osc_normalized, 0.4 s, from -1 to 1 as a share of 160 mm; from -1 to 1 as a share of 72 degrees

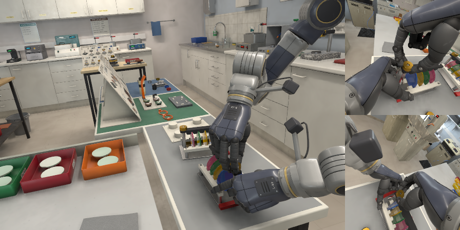R 476 -3 963, 0 0 -100, 79 62 0, 17, tips 15 30 124, 24 62 125, 6 61 125, -10 40 58, -21 40 53. L 475 -6 896, 1 -76 -65, -100 -1 -1, 61, tips 16 4 125, 16 -99 126, 6 -45 63, -11 -43 56, -22 -42 51. Base. Camera 712 428 1274, -21 -91 -35, -96 25 -8

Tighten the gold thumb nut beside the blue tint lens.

[0.004, -0.009, 0.001, -0.001, 0.000, -0.579, 0.95, 0.000, 0.000, 0.000, 0.000, 0.000, 0.000, 0.000, 0.000, 0.000, -0.006, 0.004, -0.010, -0.002, 0.005, -0.010, -0.001, 0.002, 0.000, 0.000, 0.000, 0.000, 0.04, 0.000, 0.000, 0.000, 0.000, 0.000, 0.000, 0.000, 0.000, 0.000, 0.000, 0.000, 0.000, 0.000, 0.000, 0.000, 0.000, 0.000, 0.000]
